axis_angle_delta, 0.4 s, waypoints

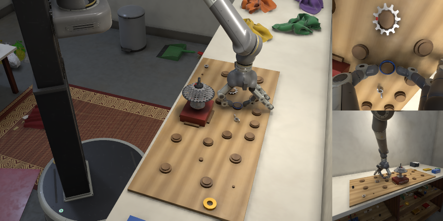R 608 -267 24, 0 0 -100, 96 -27 0, 40, tips 0 -33 158, 30 125 157, 0 30 160, -30 125 157. Base. Camera 22 -1267 924, 21 74 -64, 96 -28 -1

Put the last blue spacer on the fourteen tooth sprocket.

position: 0.0 0.0 -0.2; rotation: -0.20 -0.98 -0.03 0.2; gripper: 3.9; thumb: 0.0 0.3 0.0; index: 0.0 0.1 -0.1; middle: 0.0 -0.2 0.0; ring: 0.0 0.0 0.0
base: 0.0 0.0 0.0
